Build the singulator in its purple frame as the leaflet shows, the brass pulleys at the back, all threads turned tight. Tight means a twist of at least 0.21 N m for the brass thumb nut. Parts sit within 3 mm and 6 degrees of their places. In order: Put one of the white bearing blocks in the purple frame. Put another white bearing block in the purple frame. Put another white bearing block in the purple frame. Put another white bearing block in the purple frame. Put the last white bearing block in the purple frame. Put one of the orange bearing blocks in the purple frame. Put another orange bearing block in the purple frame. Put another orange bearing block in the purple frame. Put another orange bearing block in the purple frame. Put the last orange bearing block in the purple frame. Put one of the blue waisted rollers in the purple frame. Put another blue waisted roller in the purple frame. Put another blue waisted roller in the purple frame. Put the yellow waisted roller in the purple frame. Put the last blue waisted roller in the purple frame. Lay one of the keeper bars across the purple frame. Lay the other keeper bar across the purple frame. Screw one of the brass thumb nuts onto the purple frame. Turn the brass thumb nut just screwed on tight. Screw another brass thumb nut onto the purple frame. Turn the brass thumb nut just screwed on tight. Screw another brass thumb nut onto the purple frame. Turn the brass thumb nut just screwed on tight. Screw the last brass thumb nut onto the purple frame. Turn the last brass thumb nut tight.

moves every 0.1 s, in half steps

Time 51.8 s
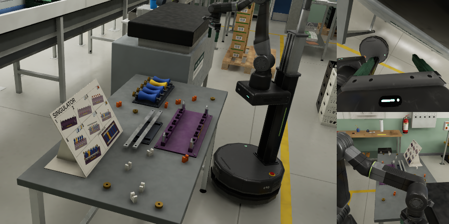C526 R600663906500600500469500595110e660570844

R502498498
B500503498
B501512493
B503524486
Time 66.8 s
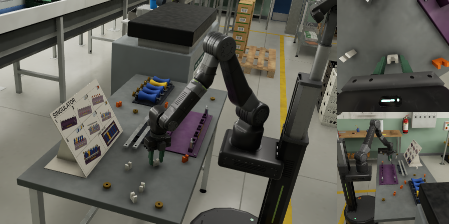C526 R508724579500600500586500551040e561590593

hold
hold
hold
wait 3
R501478502
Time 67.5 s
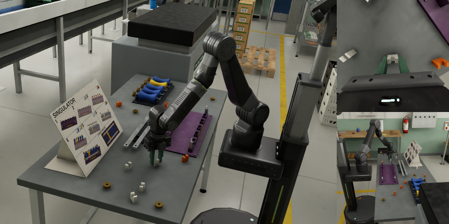C526 R508724579500600500586500551030e561590593

R501454502500498500500
R502426501500494500500
R506410507500490500500
R519410528500486500500
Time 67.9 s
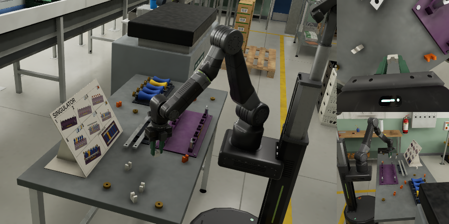C526 R508710579500600500584500555030e569583598

R534424552500484500500
R547452574500482500500
R552476585500482500500
R556490590502484499500
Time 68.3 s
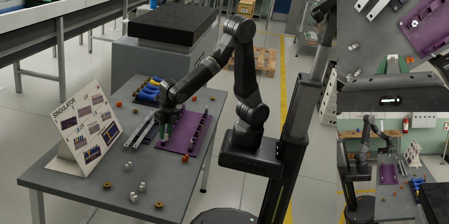C526 R517698594499600499576501565030e582575610

R556496592502484499500
R556500590500482500500
R558500589502482499500
R556500592502482499500
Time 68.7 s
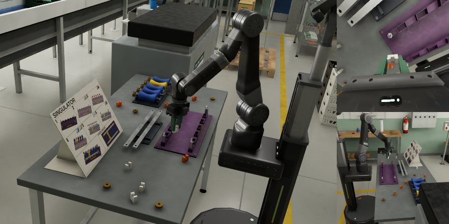C526 R530698614500600499566501575030e591570620

R556500592502482499500
R556500590502484499500
R556500590502484499500
R556500592502482499500
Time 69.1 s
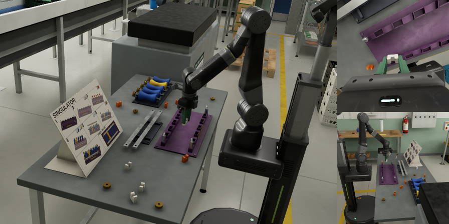C526 R542698634500600499556501583030e600568627

R556500592502482499500
R556500590502482499500
R554498591502482499500
R554500592502484499500
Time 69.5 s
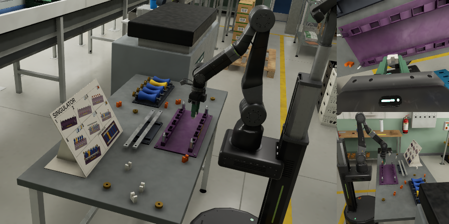C526 R554698654500600499543501590030e607567631

R554502592502484499500
R553508589502482499500
R551514581501484498500
R536524558501488498500
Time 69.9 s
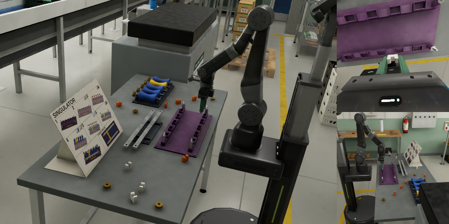C526 R566700674499600499532501595030e606567635

R518530534504492499500
R506520515
hold
R500500500500500500500
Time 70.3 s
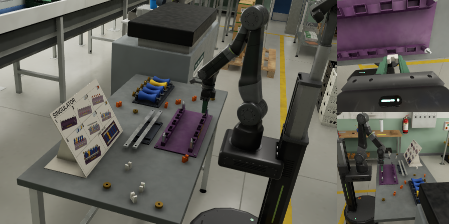C526 R569704678500600500528500596030e602568639

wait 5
R499500498
hold
R499500498
hold
hold
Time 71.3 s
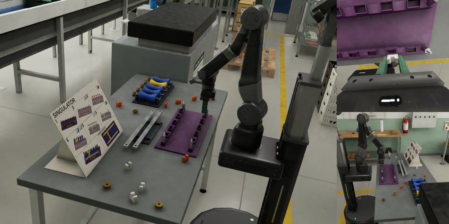C526 R568704678500600500528500596030e601568639

hold
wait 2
R499520496
R498542492
R496546495
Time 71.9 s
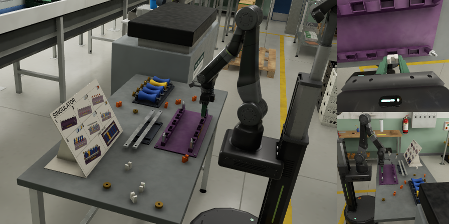C526 R568710677500600500528500596030e596569642

R499540496
R501534498
R502526499
R500514500
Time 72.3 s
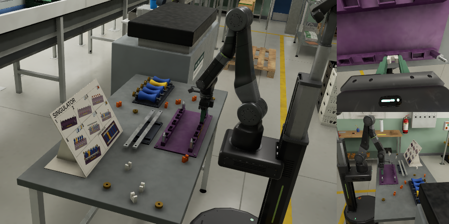C526 R568717677500600500528500596030e587572647

hold
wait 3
R501500498500500500511
hold
hold
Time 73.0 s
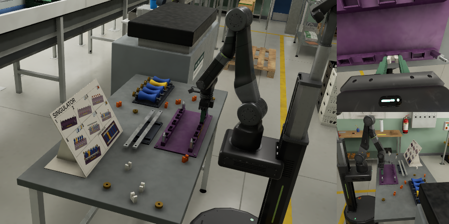C526 R568717677500600500528500596039e587573647

R500500500
R500490500
R500470500
R498444494
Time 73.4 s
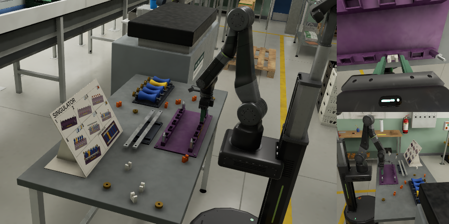C526 R568714677500600500528500596041e590571645

R492418488500502500500
R474422468500504500500
R453448441500504500500
R438476422500504500500
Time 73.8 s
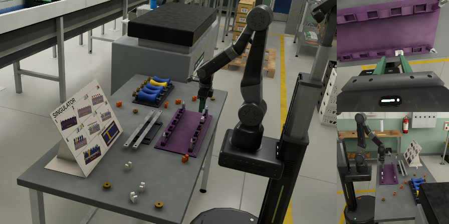C526 R564700672500600500530500595041e606567634

R432492416500506500500
R430498416498506499500
R432502416498504501500
R432502416498504501500
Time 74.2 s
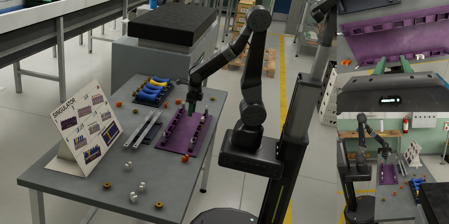C526 R549698654501600501534499594041e602568630

R431502414498506501500
R431502414498506501500
R431502414498504501500
R432500416498504501500
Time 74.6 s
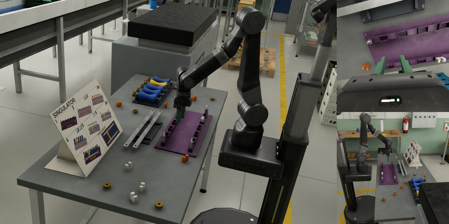C526 R532698632500600501538499593041e592570625

R432500416498506501500
R432502416499506502500
R432502416498506501500
R432502416498506501500
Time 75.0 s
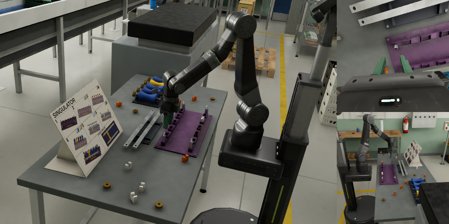C526 R517698614500600501542499591041e582573618

R432502416
R433500415498504501500
R433500415498506501500
R434500417498506501500
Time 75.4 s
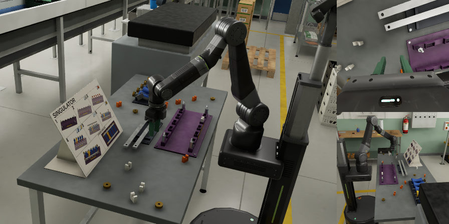C526 R504698597501600500545500589041e571580608

R435500419500506500500
R435502419501504502500
R435506419499504502500
R441524428498506501500
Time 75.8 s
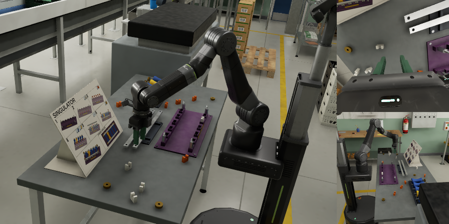C526 R487699576500600501549499587041e560589598

R454552443498506501500
R472564462
R490556486499502502500
R500536500499502502500
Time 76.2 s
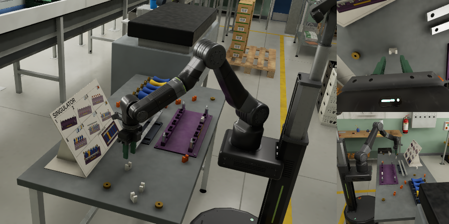C526 R479711567500600500552500585041e551599590

R503514503
hold
hold
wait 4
R505498503
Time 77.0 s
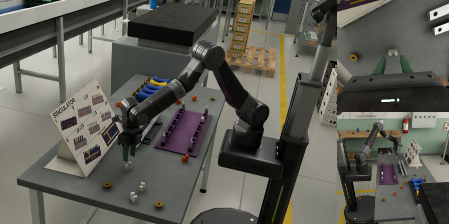C526 R479713567500600500552500585041e551599590

R505496503
hold
R502498501
hold
R502500501
R501512502
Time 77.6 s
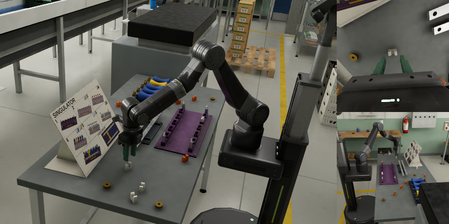C526 R480713568500600500552500585041e551599590

R499526502
R499536502
R501540502
R502532501
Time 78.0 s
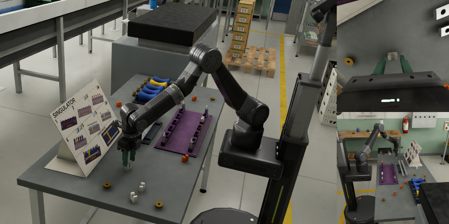C526 R479721568500600500552500585041e548603589

R502522501
R502510501
hold
hold
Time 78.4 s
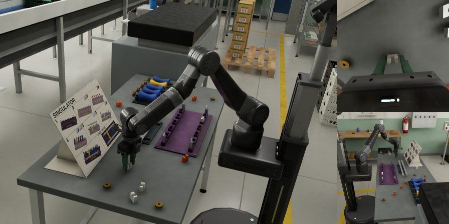C526 R479724568500600500552500585041e547605588

R502498501500502500460
hold
R500498500500500500500
hold
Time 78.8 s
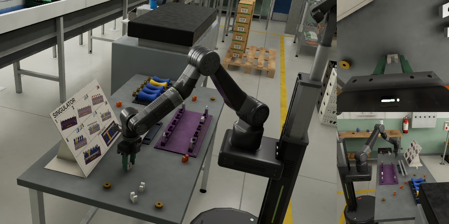C526 R479724568500600500553500585041e546605588

R502498501
hold
hold
hold
R502480501
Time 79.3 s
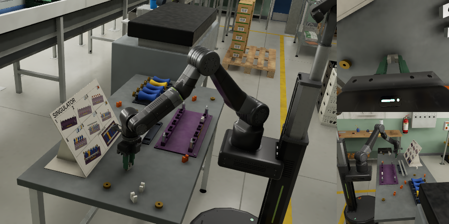C526 R479724568500600500553500585030e546605588

R502456501
R502428501500498500500
R506410505500496500500
R521410523500496500500
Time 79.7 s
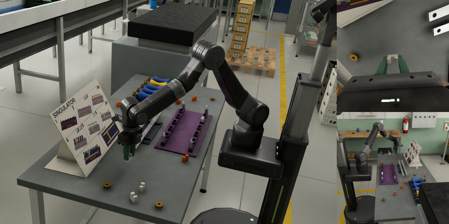C526 R479710568500600500551500586030e552598591

R540422543500494500500
R557448560500494500500
R566472570502494499500
R570488575502494499500
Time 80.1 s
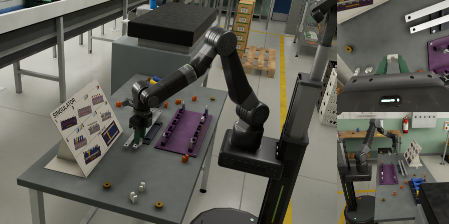C526 R490698580500600500547500588030e564586600

R570496575500494500500
R573498577499494498500
R573498577
R573498577502496499500
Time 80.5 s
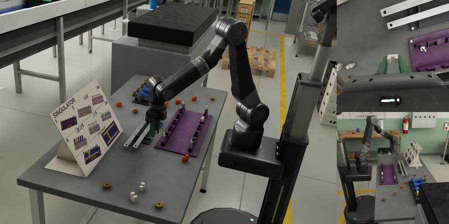C526 R504698595500600500544500590030e574578610

R573498577502494499500
R572498575500492500500
R570498575500494500500
R571498577502494499500
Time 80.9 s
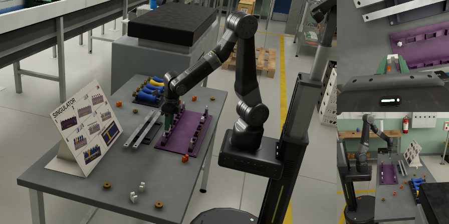C526 R522698614500600500539500592030e586572618

R571500577502494499500
R573500577500494500500
R572498575500494500500
R570498575502494499500
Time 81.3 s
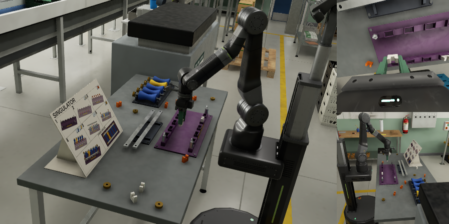C526 R537698631499600499535501594030e597568626

R570500575502494499500
R570500575501496498500
R570500575501496498500
R568508574502494499500
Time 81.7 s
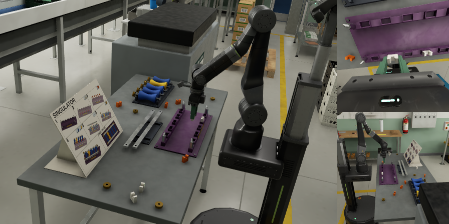C526 R553698648500600499531501595030e608567630

R562516569502494499500
R544524550502496499500
R522528527
R507520510
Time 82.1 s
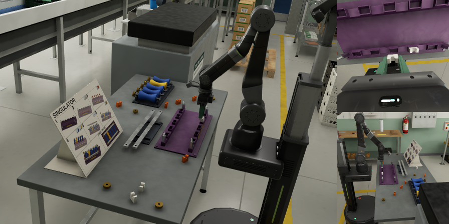C526 R563702658500600500528500596030e607567632

hold
hold
hold
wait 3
R498500499
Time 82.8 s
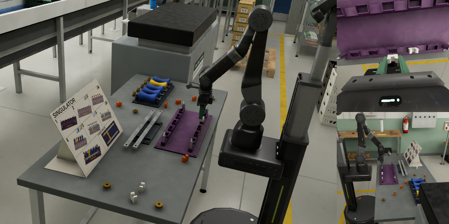C526 R563704659500600500528500596030e605567632

R498502499
hold
hold
hold
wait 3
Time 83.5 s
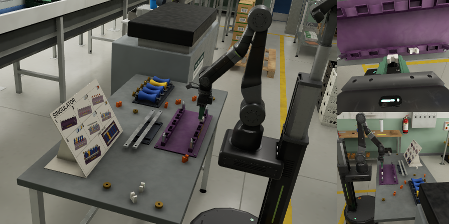C526 R563704659500600500528500596030e605567632

R502520499500498500500
R502540499
R500546500
R500540500
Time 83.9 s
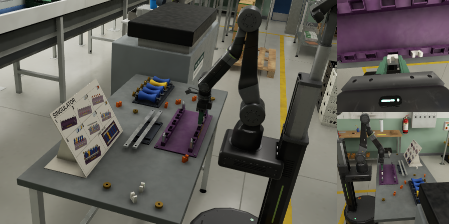C526 R563711659500600500527500596030e595569635

R500532500
R502526499
R502514499
hold
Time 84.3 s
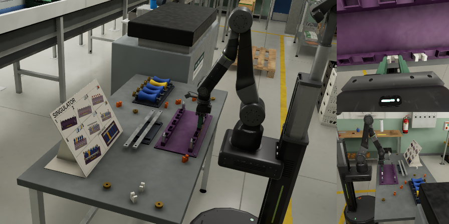C526 R563717659500600500527500596030e587571636

hold
hold
hold
R500500500500500500511
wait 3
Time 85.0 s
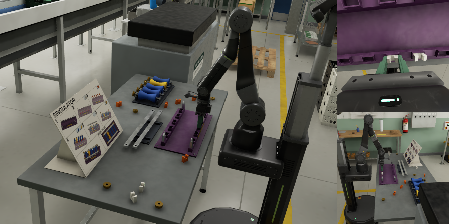C526 R563717659500600500527500596037e586571637

hold
hold
R502488499
R502468499
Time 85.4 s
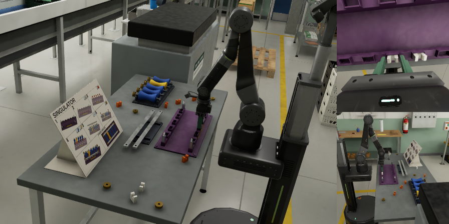C526 R563716659500600500527500596041e588571636

R498444494
R494420485
R480424462
R466450433
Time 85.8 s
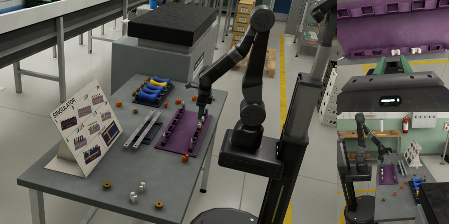C526 R562702656500600500528500596041e609567631

R451476412499498498500
R447494405
R449502404498498501500
R448502403
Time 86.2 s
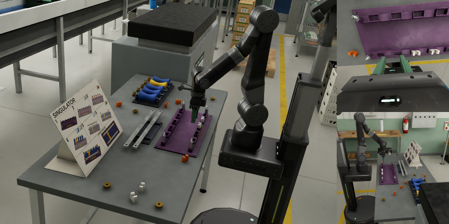C526 R550698635500600501526499596041e607567627

R448500403
R448502403498498501500
R449502404
R449502404
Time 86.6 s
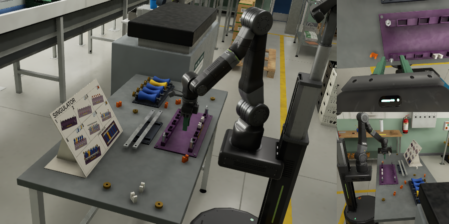C526 R539698613500600501525499597041e598569621

R448502403
R448502403498498501500
R449502404
R449502404
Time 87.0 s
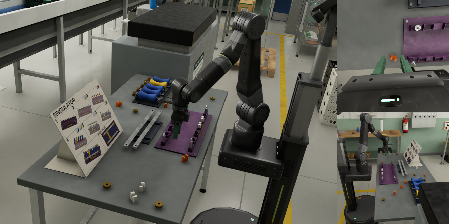C526 R529698594500600501525499597041e589572611

R449502404
R449502404500498500500
R452500406
R452500406498498501500
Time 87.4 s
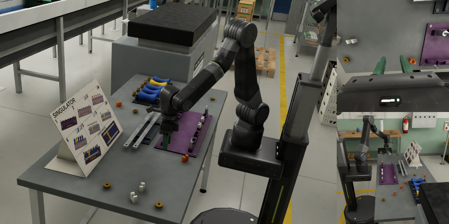C526 R517698573500600501524499597041e579578599

R450500406
R450500406
R452502408498498501500
R452506408
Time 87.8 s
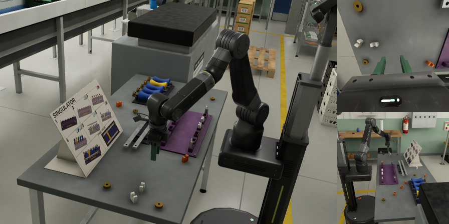C526 R506698551500600501523499597041e571587587

R457524417
R466552435
R479564458498498501500
R491558484
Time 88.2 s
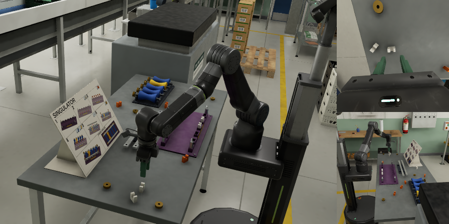C526 R497708534501600501522499598041e563599575

R500536500
R503514503
hold
hold
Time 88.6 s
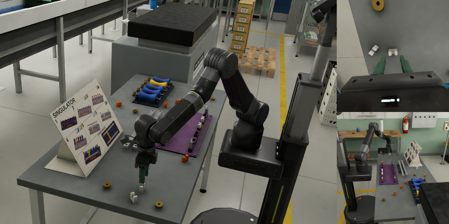C526 R497713533500600500521500598041e561601574

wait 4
R503498503
hold
hold
hold
R499510502
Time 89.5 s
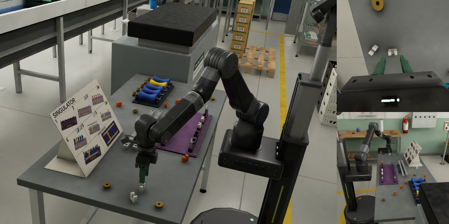C526 R497713534500600500521500598041e561601574

R497526503
R499538502
R501540504
R501534502
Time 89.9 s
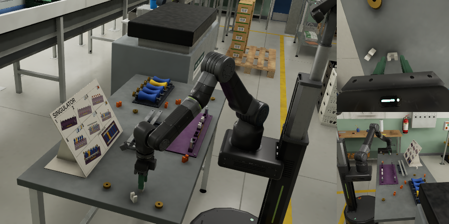C526 R496721534500600500521500598041e559605572

R501522502
R502510501
hold
R502498501
R502498501500500500460
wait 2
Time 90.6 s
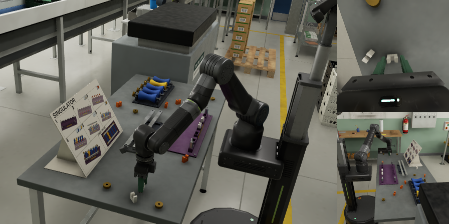C526 R496724534500600500521500598041e558606571

hold
hold
hold
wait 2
R501480502
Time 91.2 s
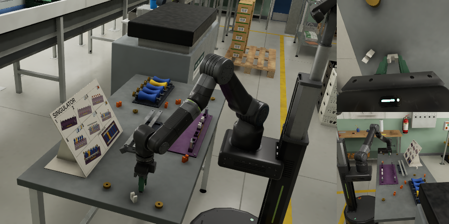C526 R496724534500600500521500598030e558606571

R501456502
R502428501
R506412505
R516410525502502499500
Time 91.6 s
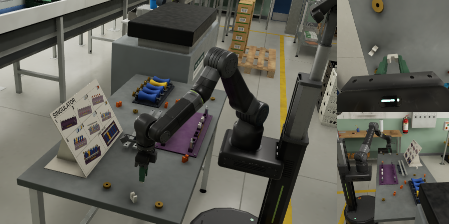C526 R496710534500600500521500598030e562599575

R529422548
R541448569
R550472583500502500500
R553488589
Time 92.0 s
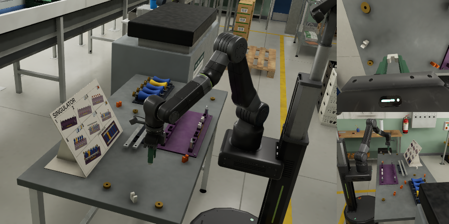C526 R505698548500600500523500597030e571587587

R551494589
R551498589
R554498591500502500500
R554498591
